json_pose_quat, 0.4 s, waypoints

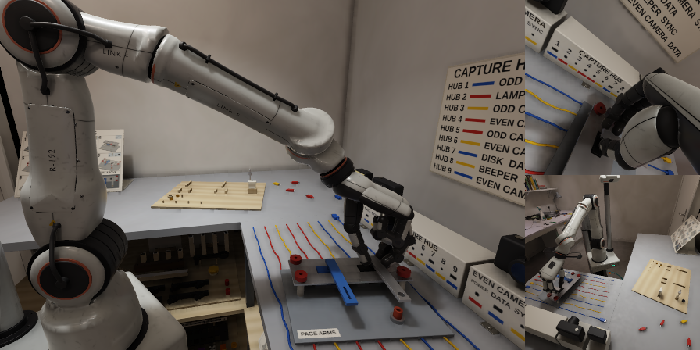R 482 -361 72, -5 -12 -99, 68 -73 6, 14, tips 21 50 176, 33 85 178, 8 86 177, -14 60 79, -31 60 72. Base. Camera -17 -500 380, 71 65 -27, 67 -74 0
{"arm": {"position": [0.482, -0.361, 0.072], "rotation": [0.047, 0.930, 0.363, -0.042], "gripper": 0.014, "thumb": [0.021, 0.050, 0.176], "index": [0.033, 0.085, 0.178], "middle": [0.008, 0.086, 0.177], "ring": [-0.014, 0.060, 0.079], "little": [-0.031, 0.060, 0.072]}, "base": [0.000, 0.000, 0.000]}

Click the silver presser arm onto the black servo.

{"arm": {"position": [0.482, -0.361, 0.067], "rotation": [0.046, 0.930, 0.363, -0.043], "gripper": 0.000, "thumb": [0.024, 0.070, 0.170], "index": [0.032, 0.073, 0.174], "middle": [0.008, 0.077, 0.173], "ring": [-0.014, 0.061, 0.079]}}
